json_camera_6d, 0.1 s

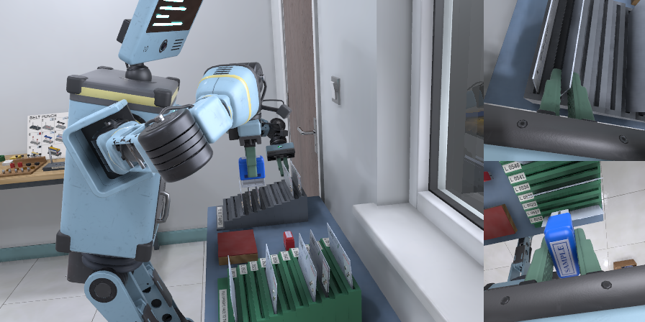R 23 19 1059, 8 95 29, 6 29 -96, 26. L 169 46 1811, 14 86 -49, -99 14 -3, 10. Base. Camera 681, -8 -96 -27
{"right": {"position": [0.023, 0.019, 1.059], "rotation": [0.995, -0.098, 0.030, 0.057, 0.290, -0.955], "gripper": 0.026}, "left": {"position": [0.169, 0.046, 1.811], "rotation": [-0.046, -0.486, -0.873, -0.990, 0.140, -0.027], "gripper": 0.010}, "base": [0.000, 0.000, 0.000]}

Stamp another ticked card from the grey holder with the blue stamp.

{"right": {"position": [0.023, 0.019, 1.059], "rotation": [0.995, -0.098, 0.030, 0.057, 0.290, -0.955], "gripper": 0.000}, "left": {"position": [0.169, 0.046, 1.811], "rotation": [-0.045, -0.486, -0.873, -0.990, 0.140, -0.027], "gripper": 0.000}, "base": [0.000, 0.000, 0.000]}
